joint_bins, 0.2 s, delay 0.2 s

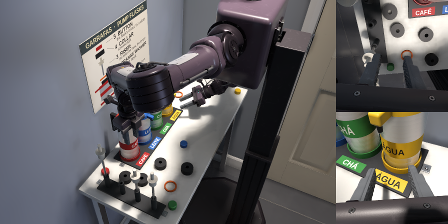R joints 30 45 -123 87 58 -14 57, 342 -141 83, 75 44 -49, 50 -87 0, 50. L joints -28 103 4 128 -64 -5 120, 319 354 297, 0 -1 -100, -18 -98 1, 36. Torso joints 938. Base. Camera -156 964 1111, 35 -66 -67, -89 -47 0

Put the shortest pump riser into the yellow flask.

128 129 128 130 128 128 127 116 146 152 80 127 166 134 116 82 127 128 128 128
